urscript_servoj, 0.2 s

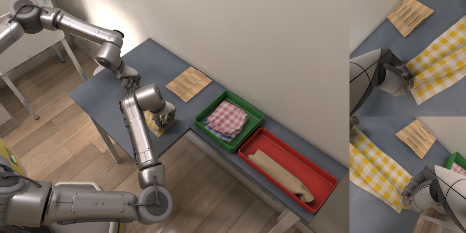R joints 47 46 -44 114 54 -96 56, 608 -193 42, -34 -3 -94, 93 11 -34, 0, tips 18 48 132, 24 61 135, 6 59 133, -11 57 131. L joints 89 38 -92 82 -97 64 -119, 625 33 43, -35 2 -94, -94 7 35, 0, tips 18 -47 132, 24 -62 135, 6 -63 135, -11 -59 131. Torso joints 628. Base. Camera 293 -709 968, 34 45 -83, 73 -68 -7
servoj([0.8155, 0.8017, -0.7679, 1.9883, 0.9411, -1.6682, 0.9691]) # right
rq_move(255) # right
set_thumb([0.018, 0.048, 0.132]) # right
set_index([0.024, 0.061, 0.135]) # right
set_middle([0.006, 0.059, 0.133]) # right
set_ring([-0.011, 0.057, 0.131]) # right
servoj([1.5617, 0.6687, -1.6058, 1.4361, -1.6944, 1.1112, -2.0704]) # left
rq_move(255) # left
set_thumb([0.018, -0.047, 0.132]) # left
set_index([0.024, -0.062, 0.135]) # left
set_middle([0.006, -0.063, 0.135]) # left
set_ring([-0.011, -0.059, 0.131]) # left
set_torso([0.628])
set_base([0.000, 0.000, 0.0000])

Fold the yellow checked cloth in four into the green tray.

servoj([0.8157, 0.7988, -0.7674, 1.9848, 0.9556, -1.6809, 0.9779]) # right
set_thumb([0.019, 0.061, 0.127]) # right
set_index([0.023, 0.051, 0.131]) # right
set_middle([0.006, 0.057, 0.132]) # right
set_ring([-0.011, 0.058, 0.131]) # right
servoj([1.5571, 0.6709, -1.6050, 1.4469, -1.6818, 1.1187, -2.0692]) # left
set_thumb([0.019, -0.061, 0.126]) # left
set_index([0.023, -0.052, 0.131]) # left
set_middle([0.006, -0.058, 0.133]) # left
set_base([0.000, 0.000, 0.0001])
